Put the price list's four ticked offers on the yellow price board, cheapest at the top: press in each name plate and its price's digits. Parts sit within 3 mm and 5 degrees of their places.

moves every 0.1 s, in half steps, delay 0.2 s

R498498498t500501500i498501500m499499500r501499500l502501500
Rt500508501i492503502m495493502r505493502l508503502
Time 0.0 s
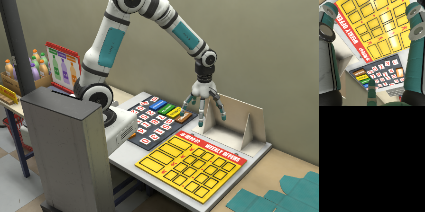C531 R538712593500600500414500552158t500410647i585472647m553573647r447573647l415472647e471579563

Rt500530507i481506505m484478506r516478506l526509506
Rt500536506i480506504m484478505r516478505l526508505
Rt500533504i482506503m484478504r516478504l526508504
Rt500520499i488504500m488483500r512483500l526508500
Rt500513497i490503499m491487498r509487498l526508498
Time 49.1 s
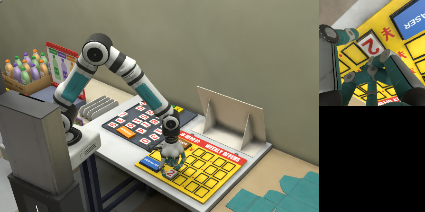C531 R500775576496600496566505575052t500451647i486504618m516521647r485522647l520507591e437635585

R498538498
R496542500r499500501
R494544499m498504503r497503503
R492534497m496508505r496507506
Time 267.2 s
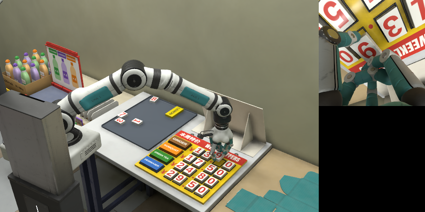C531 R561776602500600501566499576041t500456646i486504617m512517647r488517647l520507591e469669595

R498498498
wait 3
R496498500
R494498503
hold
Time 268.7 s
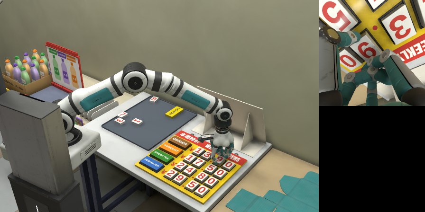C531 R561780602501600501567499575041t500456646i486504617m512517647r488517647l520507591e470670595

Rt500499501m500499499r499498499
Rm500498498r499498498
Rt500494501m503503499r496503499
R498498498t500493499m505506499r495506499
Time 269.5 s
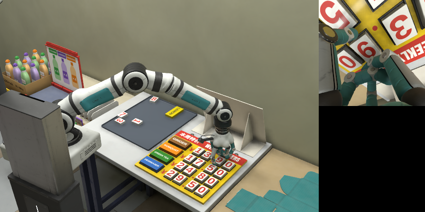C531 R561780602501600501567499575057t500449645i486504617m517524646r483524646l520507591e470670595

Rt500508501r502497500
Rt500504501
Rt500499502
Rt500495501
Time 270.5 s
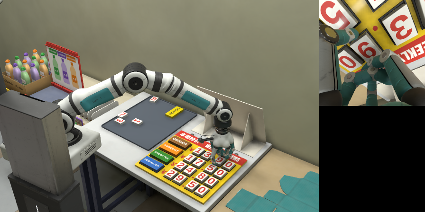C531 R561780602501600501567499575052t500451647i486504617m515521647r485521647l520507591e470670595

R477468474495500507500t500499500
R461490456495500507500
R470510465496500504500
R489526487
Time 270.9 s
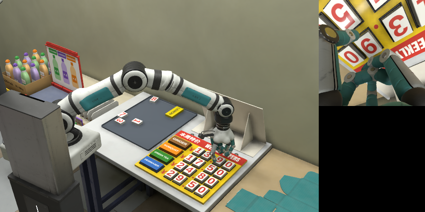C531 R558775598497600497567504575051t500452646i486504617m515521647r484522647l520507591e468666594

R496540498m500501500
R496542500m500501500
R492544497m499505502r499503502
R492534497m498510504r499508504
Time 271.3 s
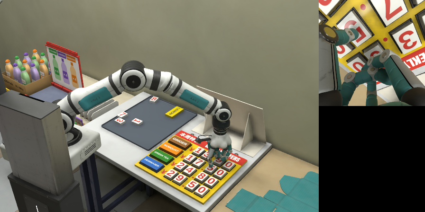C531 R556778596497600497566504575049t500451646i486504617m516518645r485519645l520507591e468667593

R491504495t500501501m497515506r500511506
R491474495t500502500m494517505r501512505
R496472498t500501500m495517504r501512505
R498480502t500499500m500503501r500503501
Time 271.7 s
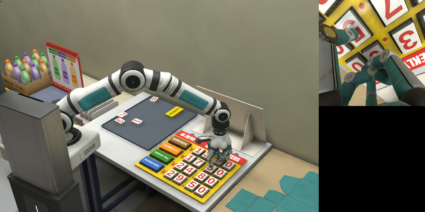C531 R555777595497600497567504575053t500451647i486504617m514524647r485523647l520507591e468666593

Rt500499500m504492499r499495498
Rm505488498r499492497
R496492498t500511500i512497511m509499497r493502497l490496523
R496470498t500508500i551484529m510507498r491508499l450483553
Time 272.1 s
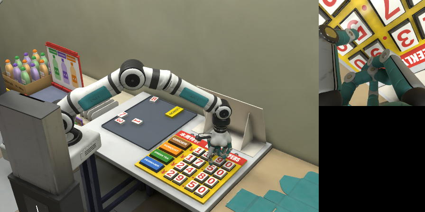C531 R556774595496600496566506574058t500451646i486504617m514529649r485527649l520507591e467665593

R498444498t500502500i549485527m510512499r490512500l445481552
R494420499t500494500i548485517m509511500r491511500l449483535
R486406499t500490500i530491505m508510500r492510500l460487512
R462402498t500489500i521493501m507510500r493510499l473491504
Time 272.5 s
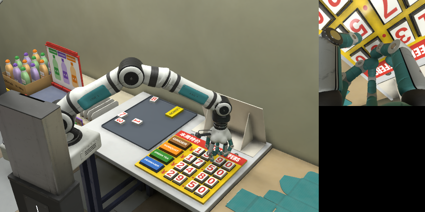C531 R555767595496600496566506575067t500457647i526491644m524533647r476533647l481494640e464660593

R437406497502500500500t500488500i515495500m507510500r493510500l479493502
R413424495502500498500t500488500i513496500m507510500r493510500l484495501
R397446493502500498500t500489500i512496500m507510500r493510500l487496500
R385466494502500500500t500489500i512496500m507510500r493510500l488496500
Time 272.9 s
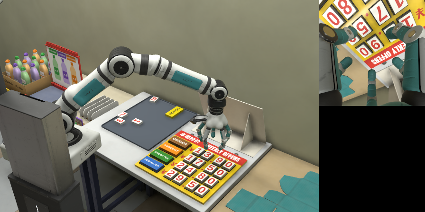C531 R546747595497600497567505575094t500444647i552483647m532544647r468544647l448483647e451644592

R381480494502500500500t500489500i512496500m507510500r493510500l488496500
R381490494502500500500t500488500i512496500m507510500r493510500l488496500
R381496494504500500500t500488500i511496500m507510500r493510500l489496500
R387498494t500488500i511496500m507510500r493510500l489497500
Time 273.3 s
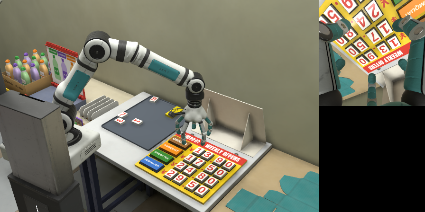C531 R522741594499600498567502575122t500430647i566479647m540556647r460556647l434478647e430630591

R395498493t500489499i511496499m507510499r493510499l489497499
R409500496500500500500t500489499i511497499m507510499r493509499l489497499
R423500496t500493500
R439498496
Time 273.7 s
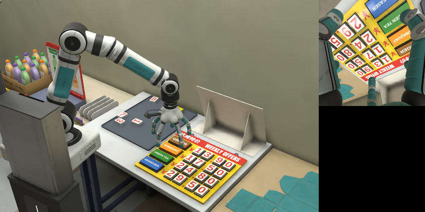C531 R498740593500600500567501575152t500416646i579474647m549568647r451568647l420474647e411623590

R453498497502500502500
R474500499
hold
hold
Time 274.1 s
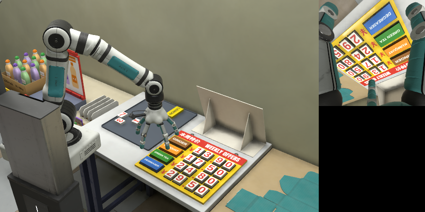C531 R486740593500600501567500575158t500410647i585473646m553573646r447572646l414472646e402622590

hold
hold
hold
R502500500
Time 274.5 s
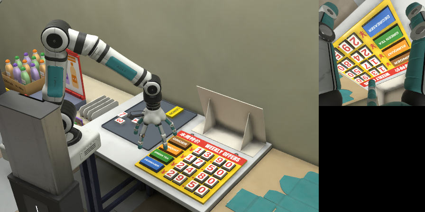C531 R486741593499600501566500575158t500410647i585473646m553573646r447573646l414472646e402622590

hold
hold
hold
hold
hold
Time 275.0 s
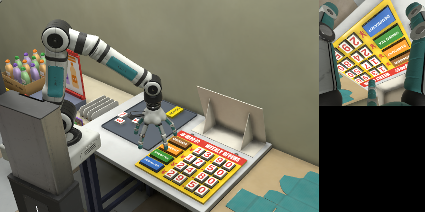C531 R486741593499600501566500575158t500410647i585473646m553573646r447573646l414472646e402622590

hold
hold
hold
hold
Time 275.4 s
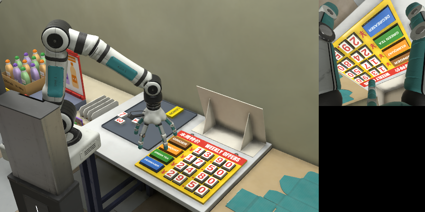C531 R486741593499600501566500575158t500410647i585473646m553573646r447573646l414472646e402622590

hold
hold
hold
hold
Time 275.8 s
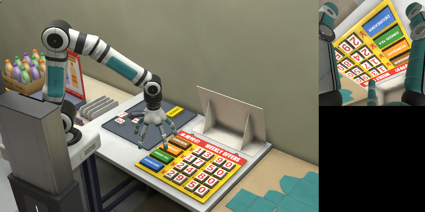C531 R486741593499600501566500575158t500410647i585473646m553573646r447573646l414472646e402622590

done
